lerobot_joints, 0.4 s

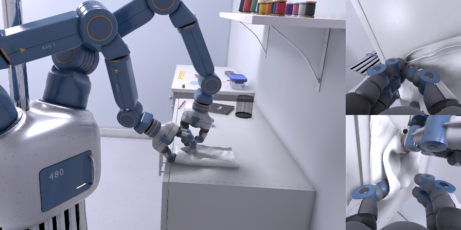R joints -55 80 3 100 34 -48 -25, 363 329 894, 65 52 -56, 44 35 83, 36, tips 0 -30 116, 15 29 118, -15 28 117. L joints 8 43 -38 107 6 38 155, 335 412 898, -23 -7 -97, 93 27 -24, 0, tips 0 8 113, 16 -7 116, -16 -7 117. Torso joints 246. Camera 891 -589 1336, -51 81 -29, 84 55 5
{"right_j1.pos": -55.5, "right_j2.pos": 80.5, "right_j3.pos": 3.2, "right_j4.pos": 100.4, "right_j5.pos": 33.8, "right_j6.pos": -47.7, "right_j7.pos": -25.1, "right_grip.pos": 31, "right_thumb_x.pos": 0.0, "right_thumb_y.pos": -29.9, "right_thumb_z.pos": 116.0, "right_index_x.pos": 14.9, "right_index_y.pos": 28.5, "right_index_z.pos": 117.6, "right_middle_x.pos": -15.2, "right_middle_y.pos": 28.3, "right_middle_z.pos": 117.4, "left_j1.pos": 8.0, "left_j2.pos": 43.0, "left_j3.pos": -37.7, "left_j4.pos": 106.7, "left_j5.pos": 6.4, "left_j6.pos": 38.1, "left_j7.pos": 155.4, "left_grip.pos": 0, "left_thumb_x.pos": 0.0, "left_thumb_y.pos": 8.2, "left_thumb_z.pos": 112.7, "left_index_x.pos": 15.6, "left_index_y.pos": -6.8, "left_index_z.pos": 115.9, "left_middle_x.pos": -16.1, "left_middle_y.pos": -7.4, "left_middle_z.pos": 116.7, "t1.pos": 246.1}

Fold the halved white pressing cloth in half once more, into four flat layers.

{"right_j1.pos": -55.5, "right_j2.pos": 80.6, "right_j3.pos": 3.1, "right_j4.pos": 100.4, "right_j5.pos": 33.7, "right_j6.pos": -47.9, "right_j7.pos": -25.0, "right_grip.pos": 33, "right_thumb_x.pos": 0.0, "right_thumb_y.pos": -31.3, "right_thumb_z.pos": 116.4, "right_index_x.pos": 14.8, "right_index_y.pos": 29.2, "right_index_z.pos": 117.6, "right_middle_x.pos": -15.2, "right_middle_y.pos": 28.7, "right_middle_z.pos": 117.5, "left_j1.pos": 10.0, "left_j2.pos": 41.8, "left_j3.pos": -35.8, "left_j4.pos": 112.0, "left_j5.pos": 8.9, "left_j6.pos": 28.1, "left_j7.pos": 154.0, "left_grip.pos": 0, "left_thumb_x.pos": 0.0, "left_thumb_y.pos": 7.4, "left_thumb_z.pos": 111.8, "left_index_x.pos": 15.5, "left_index_y.pos": -6.7, "left_index_z.pos": 115.9, "left_middle_x.pos": -15.3, "left_middle_y.pos": -6.1, "left_middle_z.pos": 116.0, "t1.pos": 246.0}
